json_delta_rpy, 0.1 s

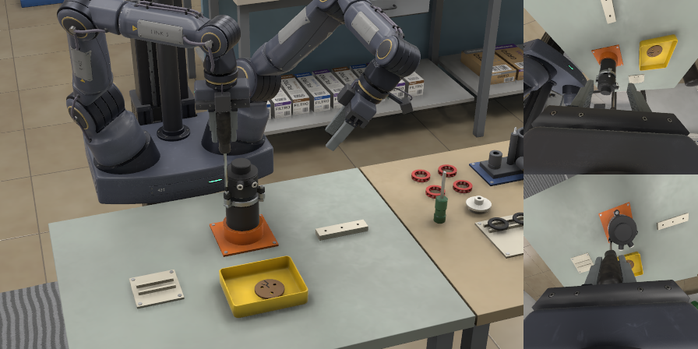R 432 26 284, 0 0 -100, 23 97 0, 29. L 486 250 269, -20 -54 -82, 94 -34 0, 61. Base. Camera 1968 -352 1146, -82 24 -52, 30 95 -2

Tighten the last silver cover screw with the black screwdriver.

{"right": {"position": {"x": 0.1, "y": 0.1, "z": 3.9}, "rotation": {"roll": 0.1, "pitch": 0.0, "yaw": -0.3}, "grip": 0.17}, "left": {"position": {"x": 0.2, "y": 0.3, "z": -0.2}}}
